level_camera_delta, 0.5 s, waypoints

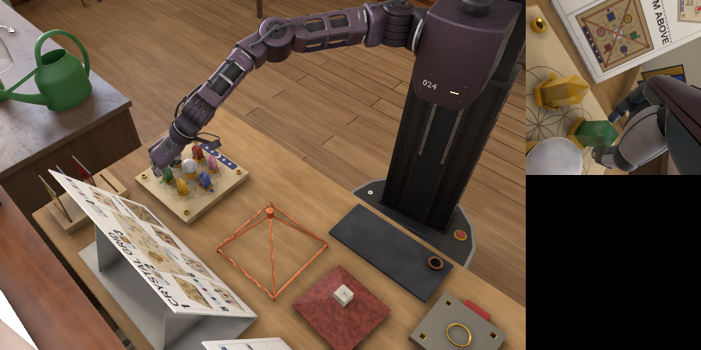R -289 817 760, -29 91 29, -69 1 -73, 19, tips 13 17 104, 13 60 105, 5 37 62, -9 34 55, -18 33 50. Base. Camera 881, -3 75 67, 100 5 0

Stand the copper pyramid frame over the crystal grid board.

R562444453493497493492t500504499i500496500r500500500l500499500 B500500500
